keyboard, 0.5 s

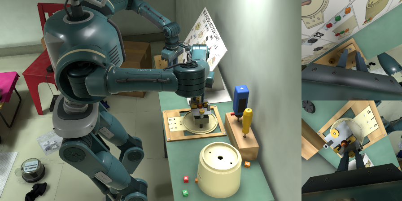R 134 826 1017, 1 100 1, -95 0 32, 20. L 46 881 1315, 0 100 1, -66 0 -75, 25. Base. Camera 1734, -4 63 77, 100 7 0

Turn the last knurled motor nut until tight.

R> e53 x8
